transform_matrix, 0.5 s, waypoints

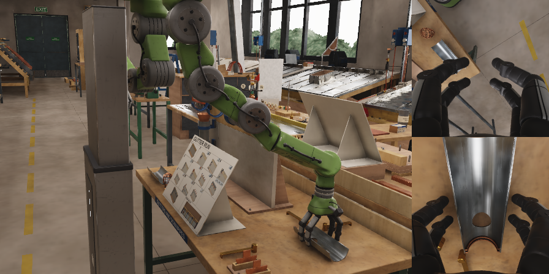R 522 -278 33, -1 0 -100, -100 3 1, 94, tips 18 -55 147, 18 55 146, -18 55 147, -18 -55 146. L 32 590 352, 0 0 -100, -82 57 0, 33, tips 19 24 146, 18 -25 147, -18 -24 147, -18 24 147. Base. Camera -300 -1245 647, 38 90 -22, 92 -38 2
right matrix: -0.026 -1.000 -0.007 0.522 -1.000 0.026 -0.001 -0.278 0.001 0.007 -1.000 0.033; gripper: 0.094; thumb: 0.018 -0.055 0.147; index: 0.018 0.055 0.146; middle: -0.018 0.055 0.147; ring: -0.018 -0.055 0.146
left matrix: -0.573 -0.820 -0.005 0.032 -0.820 0.573 -0.002 0.590 0.004 0.003 -1.000 0.352; gripper: 0.033; thumb: 0.019 0.024 0.146; index: 0.018 -0.025 0.147; middle: -0.018 -0.024 0.147; ring: -0.018 0.024 0.147
base: 0.000 0.000 0.000

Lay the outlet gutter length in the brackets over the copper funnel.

right matrix: -0.025 -1.000 -0.007 0.522 -1.000 0.025 -0.001 -0.278 0.001 0.007 -1.000 0.034; gripper: 0.067; thumb: 0.018 -0.042 0.147; index: 0.018 0.041 0.146; middle: -0.018 0.042 0.147; ring: -0.018 -0.042 0.146
left matrix: -0.573 -0.820 -0.004 0.032 -0.820 0.573 -0.002 0.590 0.005 0.002 -1.000 0.352; index: 0.018 -0.026 0.147; middle: -0.018 -0.023 0.146
